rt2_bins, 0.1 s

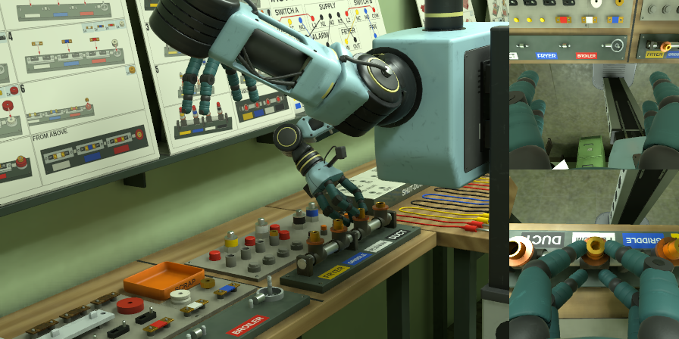R 376 -237 71, -73 1 -68, -1 100 3, 15, tips 19 -14 132, 19 17 131, -19 13 131, -19 -15 131. L 359 202 388, 0 0 -100, 0 -100 0, 112, tips 19 66 131, 19 -66 131, -19 -66 131, -19 66 131. Base. Camera -544 1279 597, 60 -77 -23, -79 -60 -5

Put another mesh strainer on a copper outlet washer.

0 128 128 128 128 128 127 223 128 127 128 128 129 128 128 128 128 128 128 128 128 128 128 128 128 128 0 128 128 128 128 128 128 128 128 128 128 128 128 128 128 128
